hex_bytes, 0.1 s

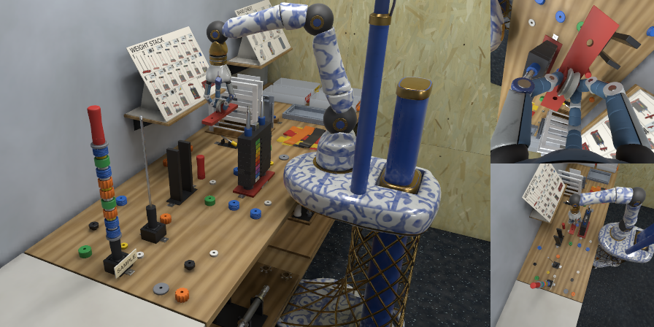R -93 587 1566, -1 100 0, -89 -1 46, 14, tips 0 -22 147, 6 10 141, -5 10 142. Base. Camera 955, 0 46 89, 100 0 0

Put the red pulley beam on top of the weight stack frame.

6D07A3780800800800FFF800800800800800800800800800800800800
